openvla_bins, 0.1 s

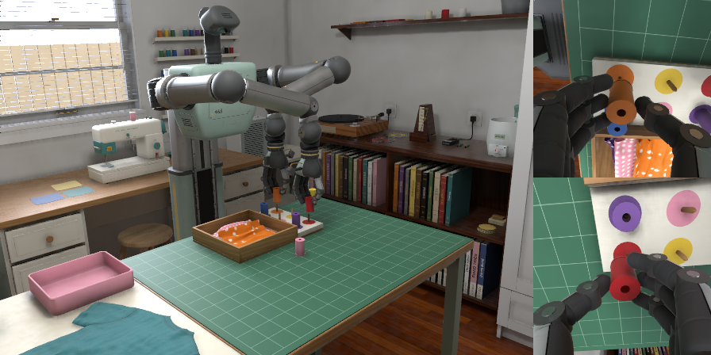R 146 74 1630, 2 96 28, -67 -19 72, 25, tips 0 -20 144, 23 14 145, 0 23 147, -23 16 145. L 40 43 1757, 5 97 25, 68 15 -72, 26, tips 0 22 145, 23 -18 146, 0 -21 147, -23 -17 146. Base. Camera 624, -4 -96 -27

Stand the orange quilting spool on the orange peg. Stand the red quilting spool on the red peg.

128 128 129 128 128 128 20 128 128 128 128 128 128 128 128 128 128 128 128 127 129 128 128 128 128 21 128 127 127 128 128 127 128 128 128 128 128 128 128 128 128
